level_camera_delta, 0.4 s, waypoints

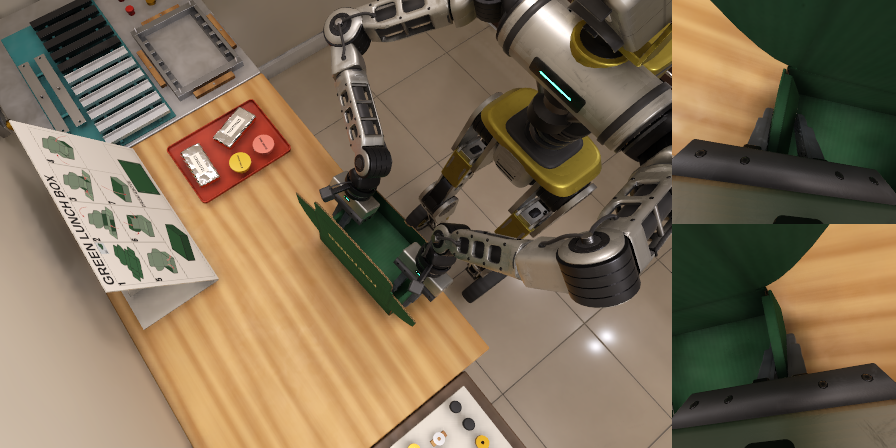R 9 1013 392, -33 90 -28, -65 0 76, 9. L 149 1008 223, -35 89 -30, -65 0 76, 31. Base. Camera 1038, 0 93 36, 100 0 0

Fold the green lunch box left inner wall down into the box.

R501508501498500503498 L502500500500500500490 B500500500
